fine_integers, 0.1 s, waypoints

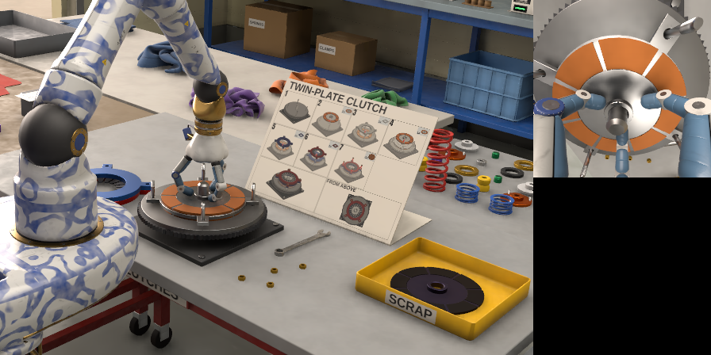R 496 70 78, -2 1 -100, 70 -71 -2, 51, tips 0 -33 134, 31 18 133, -28 16 134. Base. Camera -734 -1134 822, 71 60 -37, 66 -75 6
49630,7028,7826,-28912,-11833,170,5093,0,-3258,13359,3099,1814,13338,-2757,1605,13381,0,0,0

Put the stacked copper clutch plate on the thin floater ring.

49666,6851,10258,-28854,-11815,217,5899,0,-3266,13357,2989,1725,13472,-3621,2172,13843,-26,19,-2
